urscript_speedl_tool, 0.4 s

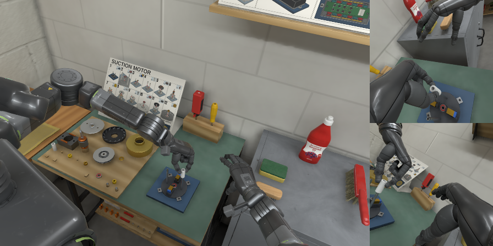R 194 717 579, -23 76 61, -16 -64 75, 96, tips 15 -12 123, 21 106 124, 4 106 125, -13 107 122, -28 104 102. L 44 732 607, 6 99 -16, -94 1 -33, 3, tips 15 -33 124, 16 -58 126, 6 -45 63, -10 -42 56, -22 -42 51. Base. Camera 868, 4 64 77, 100 -7 0

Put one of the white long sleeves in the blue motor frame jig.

speedl(in_tool([0.000, 0.000, 0.000, 0.00, 0.00, 0.00]), a=5) # right
rq_move(0) # right
set_thumb([0.000, 0.000, 0.000]) # right
set_index([0.000, 0.000, 0.000]) # right
set_middle([0.000, 0.000, 0.000]) # right
set_ring([0.000, 0.000, 0.000]) # right
set_little([0.000, 0.000, 0.000]) # right
speedl(in_tool([-0.003, 0.001, 0.021, 0.00, 0.00, 0.00]), a=5) # left
rq_move(255) # left
set_thumb([0.000, 0.000, 0.000]) # left
set_index([0.000, 0.000, 0.000]) # left
set_middle([0.000, 0.000, 0.000]) # left
set_ring([0.000, 0.000, 0.000]) # left
set_little([0.000, 0.000, 0.000]) # left
set_base([0.000, 0.000, 0.000])
